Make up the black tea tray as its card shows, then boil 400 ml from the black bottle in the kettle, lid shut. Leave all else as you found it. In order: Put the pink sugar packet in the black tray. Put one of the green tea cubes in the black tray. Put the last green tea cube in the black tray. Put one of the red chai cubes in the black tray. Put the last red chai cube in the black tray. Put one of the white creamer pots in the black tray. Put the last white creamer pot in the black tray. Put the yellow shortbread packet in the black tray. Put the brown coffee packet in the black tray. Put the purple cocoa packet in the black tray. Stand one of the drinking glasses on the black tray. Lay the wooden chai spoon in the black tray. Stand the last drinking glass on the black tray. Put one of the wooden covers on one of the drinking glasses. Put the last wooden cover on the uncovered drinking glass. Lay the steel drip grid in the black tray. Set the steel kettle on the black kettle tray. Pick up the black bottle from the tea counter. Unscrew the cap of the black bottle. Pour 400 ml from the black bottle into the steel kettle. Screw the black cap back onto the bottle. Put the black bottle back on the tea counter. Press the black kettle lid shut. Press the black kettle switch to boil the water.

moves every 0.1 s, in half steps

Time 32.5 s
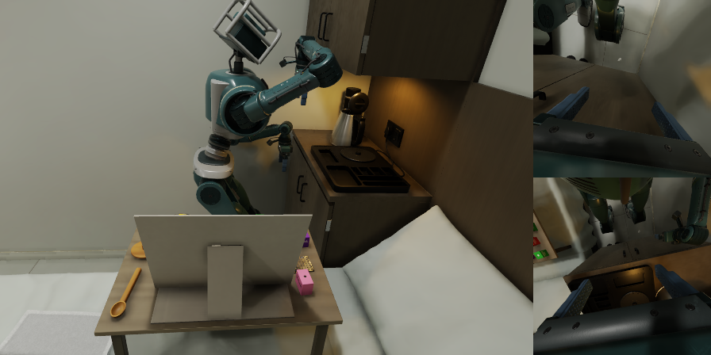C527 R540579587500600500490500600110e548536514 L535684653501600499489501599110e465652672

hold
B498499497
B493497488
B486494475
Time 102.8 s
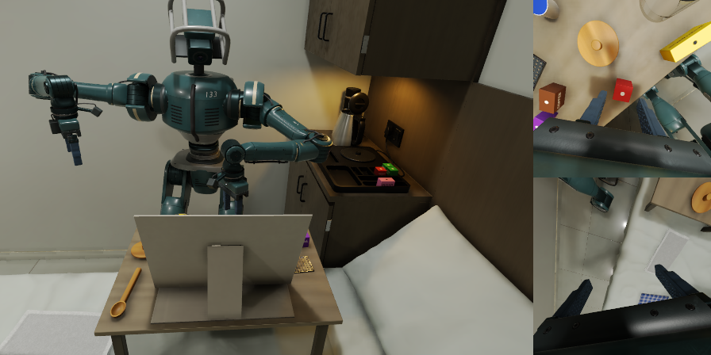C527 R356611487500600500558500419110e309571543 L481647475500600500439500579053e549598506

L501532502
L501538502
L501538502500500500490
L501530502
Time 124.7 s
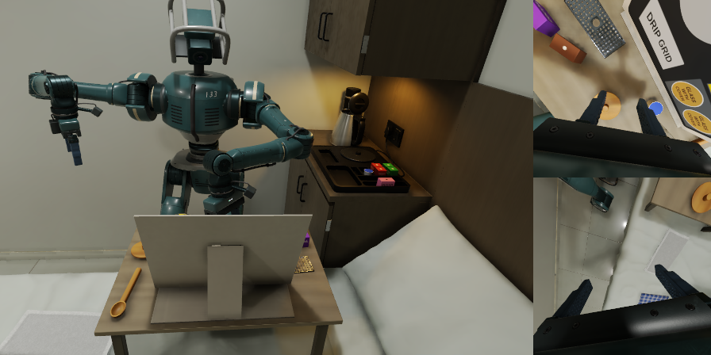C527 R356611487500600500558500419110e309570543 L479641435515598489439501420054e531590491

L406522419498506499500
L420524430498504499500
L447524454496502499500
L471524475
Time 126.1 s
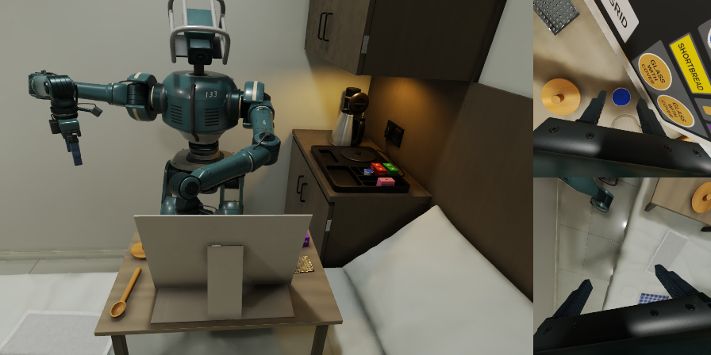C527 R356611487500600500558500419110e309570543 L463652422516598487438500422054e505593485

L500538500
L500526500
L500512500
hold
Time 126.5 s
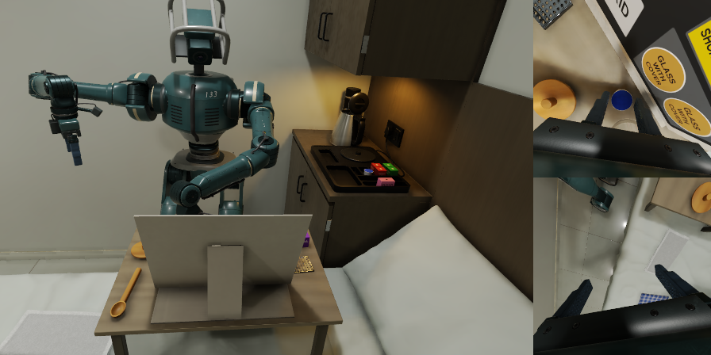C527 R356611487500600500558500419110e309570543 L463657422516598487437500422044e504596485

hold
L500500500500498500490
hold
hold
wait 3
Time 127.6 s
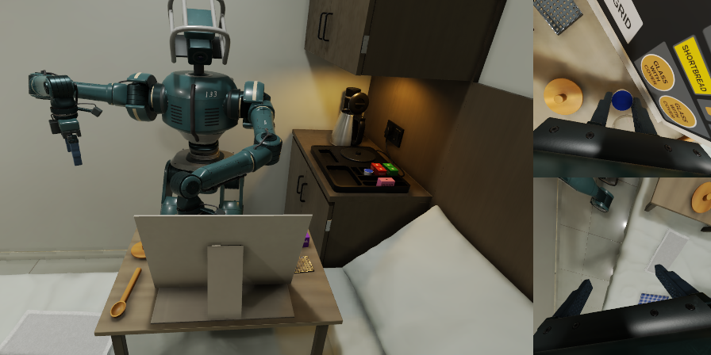C527 R356611487500600500558500419110e309570543 L465649423516598487439500421035e506593485

L550436543500484500500
L575452565500474500500
L594462581500468500500
L600464590502464499500e617486546
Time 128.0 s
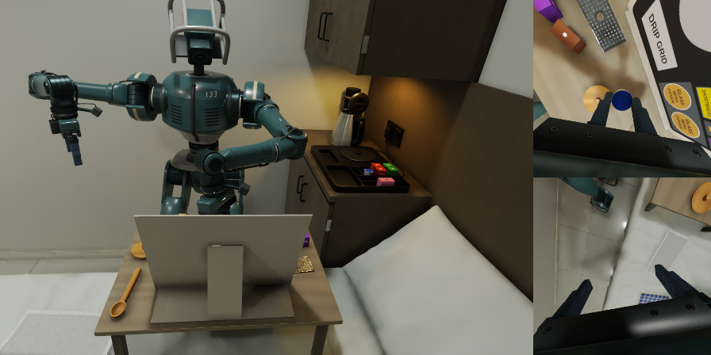C527 R356611487500600500558500419110e309571543 L481638437518598490455499411035e526589489

L605468592502462499500e611482554
L607468592502462499500e606486563
L609470591502462499500
L608472588502462499500
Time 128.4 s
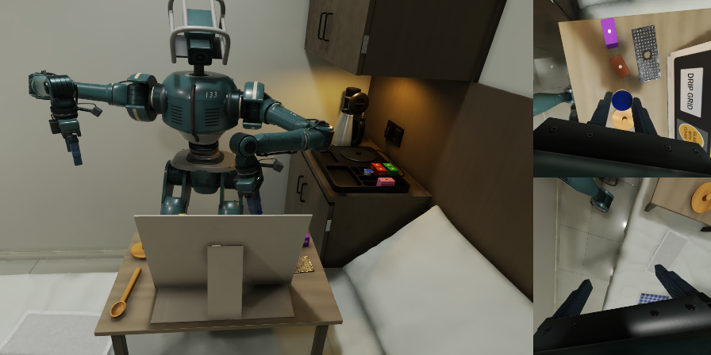C527 R356611487500600500558500419110e309571543 L503632456520598495480499402035e548586503

L612474587502462499500
L614476586502460499500
L615478584502460499500
L612480580502462499500
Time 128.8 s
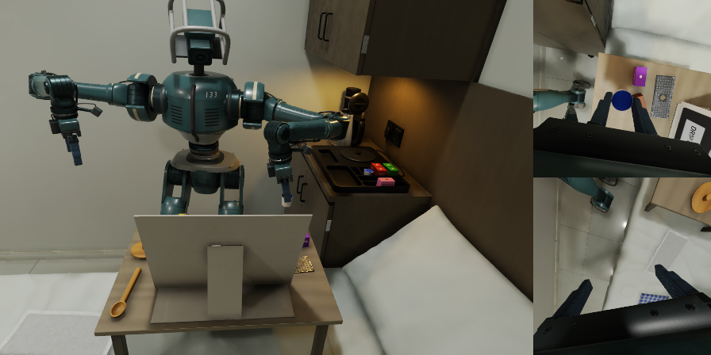C527 R356611487500600500558500419110e309571543 L526627474521598501508499400035e565584524

L601482571502464499500
L586486560500470500500
L565490543500478500500
L550492532502482499500
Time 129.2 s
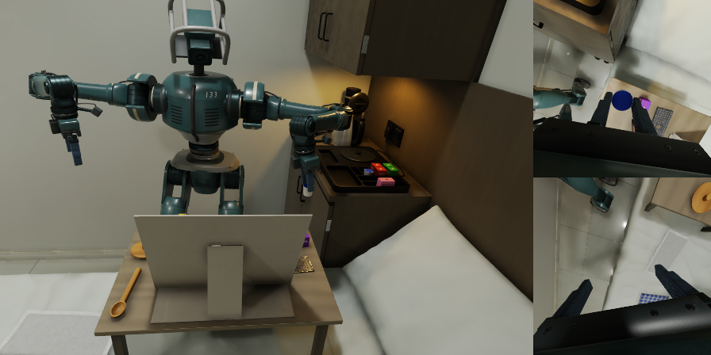C527 R356611487500600500558500419110e309571543 L542624485520598504526499403035e573581543

L553492536502482499500
L569490550500476500500
L590488567500470500500
L604486580500464500500
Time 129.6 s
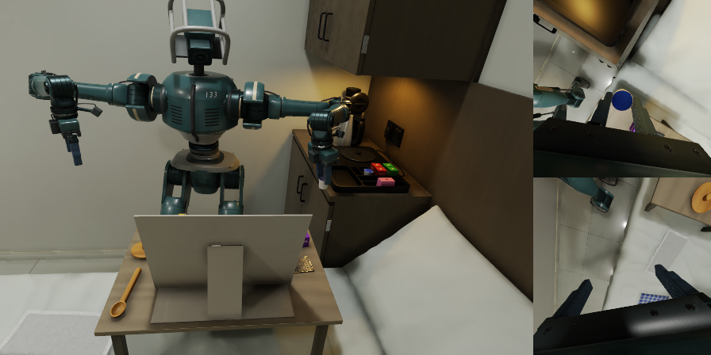C527 R356611487500600500558500419110e309571543 L559622497518598509545500411035e575579559

L607486586502462499500
L604488590501462498500e487488601
L604490597499464498500e477474603
L599492600500466500500e471460594
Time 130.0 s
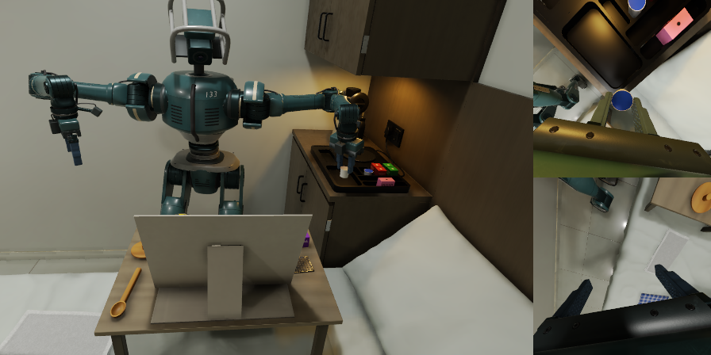C527 R356611487500600500558500419110e309570543 L581620517515598513567500426035e572575582

L593492604502466499500
L590494607501466498500
L587498610499468498500
L581498611500470500500e468492558
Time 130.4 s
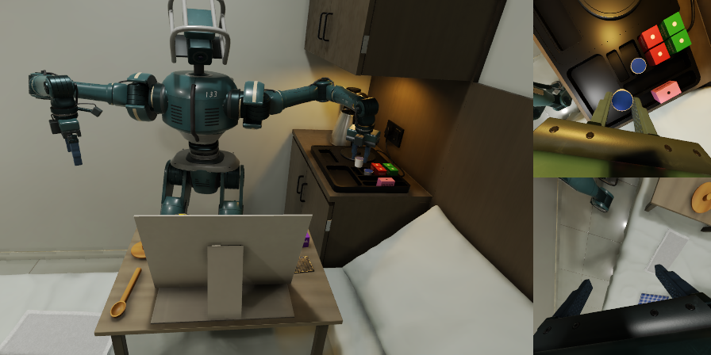C527 R356611487500600500558500419110e309570543 L599619539511598517583500444035e565568598

L573502605500472500500e474500544
L563506589501476498500
L545512561501484498500
L526516535502490499500
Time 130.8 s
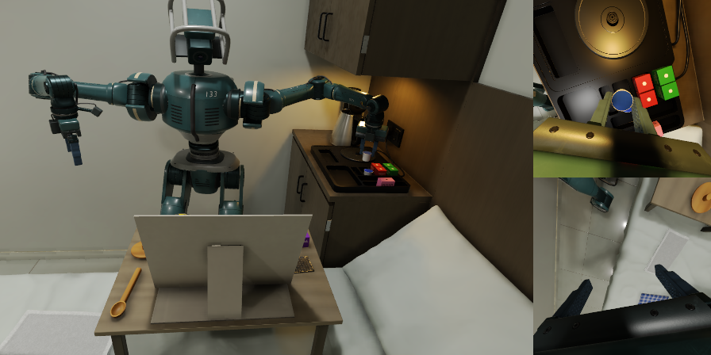C527 R356611487500600500558500419110e309570543 L611621556509598519591500458035e560568605

L509512512500496500500
hold
hold
hold
L500500500
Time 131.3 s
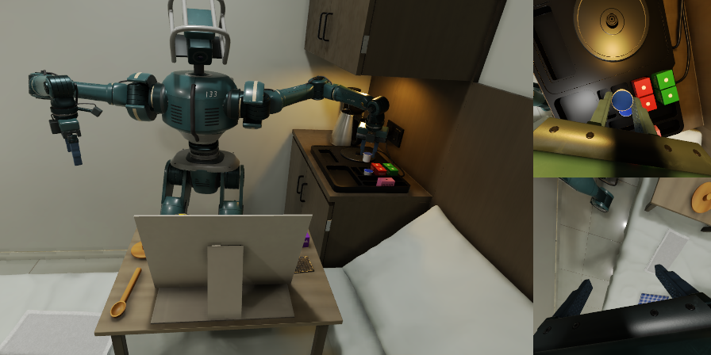C527 R356611487500600500558500419110e309570543 L612622557509598519591500459035e560568605

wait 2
L499506498
L499516498
L499530498
L500538500
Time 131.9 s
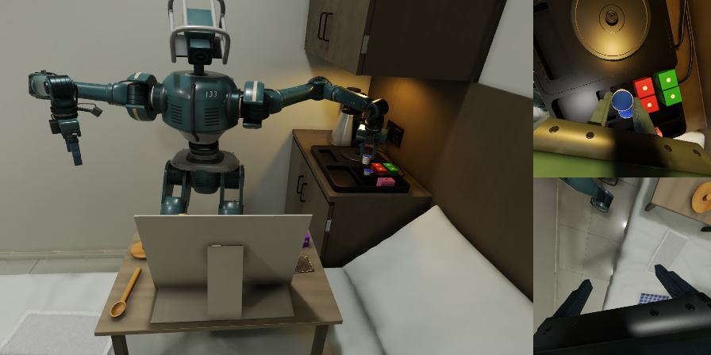C527 R356611487500600500558500419110e309570543 L612625556509598519591500459035e560569605

L500538500
L500534500e501514502
L500530500
L500526500
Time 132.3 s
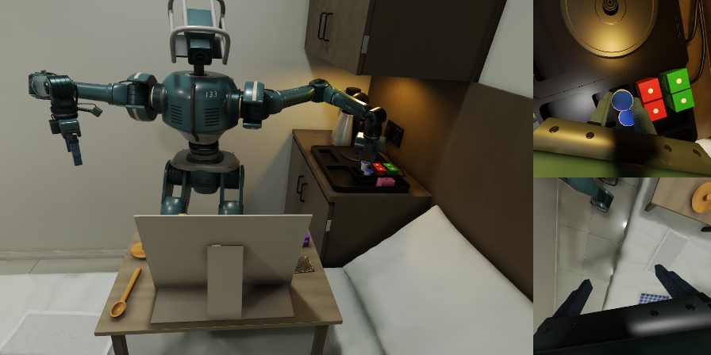C527 R356611487500600500558500419110e309571543 L611632556509598519591500459035e560571605

L500520500
L500516500
hold
hold
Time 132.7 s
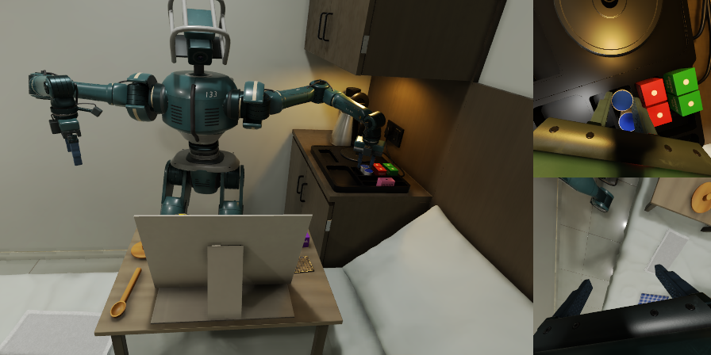C527 R356611487500600500558500419110e309571543 L612636556509598519591500459035e561571605

hold
L500500500500500500505
hold
hold
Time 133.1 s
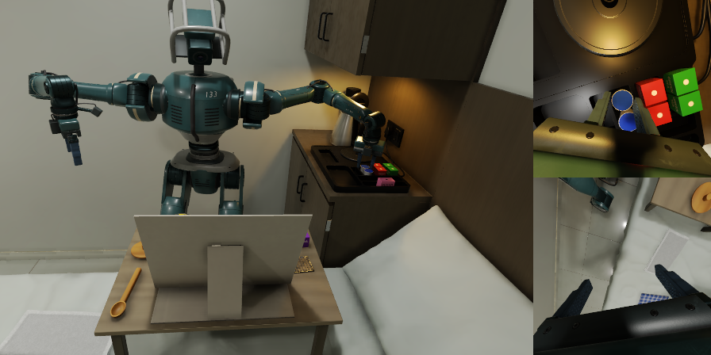C527 R356611487500600500558500419110e309571543 L612636556509598519591500459040e561571605

hold
L500492500
L500478500
L497466497500502500500
L494462491500506500500
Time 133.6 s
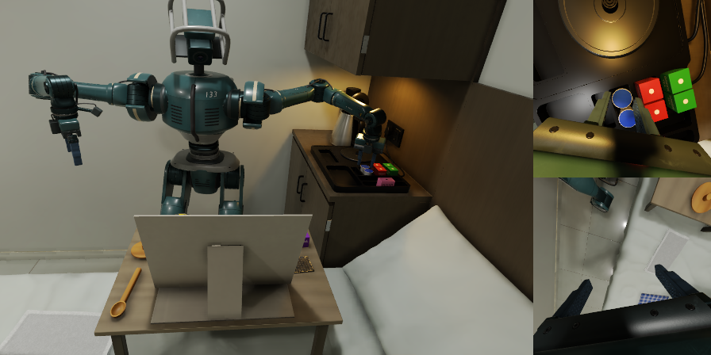C527 R356611487500600500558500419110e309571543 L611632556509598518591500458040e560570605

L483470475499516502500
L465486453497530505500e505506495
L446498429496546507500e510514489
L433502410494558508500
